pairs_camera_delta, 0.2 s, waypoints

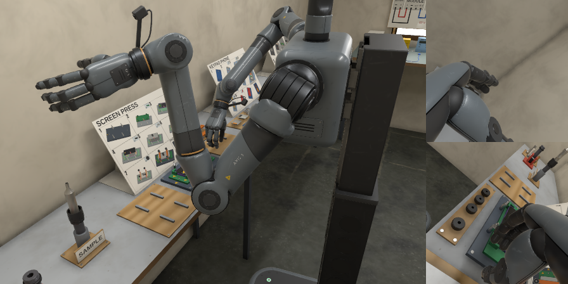R 21 -1 1378, 2 87 49, -48 44 -76, 36, tips 17 20 124, 26 73 125, 6 73 125, -13 40 67. L -294 -130 665, -93 2 36, 28 -60 75, 96, tips 17 13 122, 29 -106 123, 6 -107 125, -18 -107 121. Base. Camera 1545, -3 -88 -48

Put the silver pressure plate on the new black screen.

R: position x=+13 y=-5 z=+9 rotation rx=+0.3 ry=+10.5 rz=+5.8 thumb thumb_x=+0 thumb_y=+0 thumb_z=+0 index index_x=+0 index_y=+0 index_z=+0 middle middle_x=+0 middle_y=-1 middle_z=+0 ring ring_x=+0 ring_y=+0 ring_z=+0 | L: position x=-1 y=+1 z=+0 rotation rx=+0.0 ry=+0.0 rz=-0.1
